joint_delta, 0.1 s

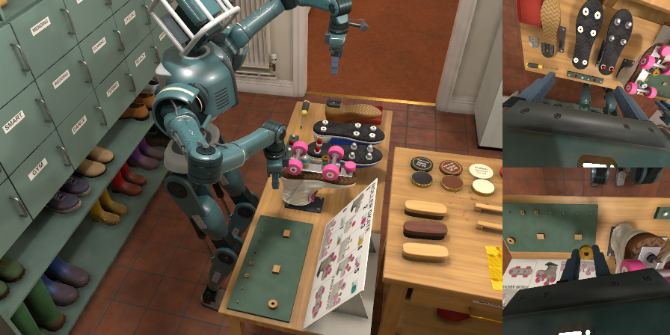R joints 107 56 -117 130 -91 75 -122, 342 -210 221, 0 0 -100, -23 97 0, 24. L joints 123 42 -104 90 114 -99 46, 472 222 435, 0 0 -100, 0 -100 0, 110. Torso joints 458. Base. Camera 624 -1265 1257, -24 71 -66, 96 27 -7

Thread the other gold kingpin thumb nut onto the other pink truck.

R518460534479548520302476
